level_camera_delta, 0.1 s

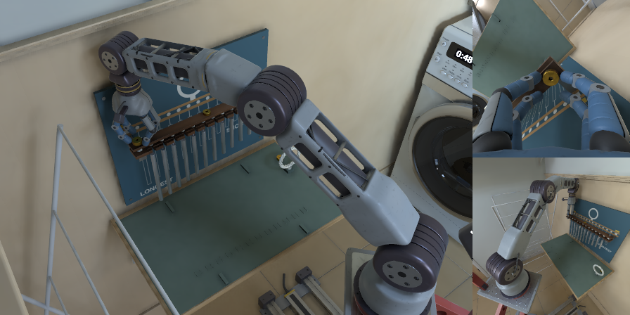R -263 811 885, 0 100 0, -98 0 18, 29, tips 19 -22 147, 18 22 146, -18 22 147, -18 -22 146. Base. Camera 1165, -1 71 70, 100 1 0

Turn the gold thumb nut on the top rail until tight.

R491500500501443500499t500500499i500500500m500500499r500500500 B500500500
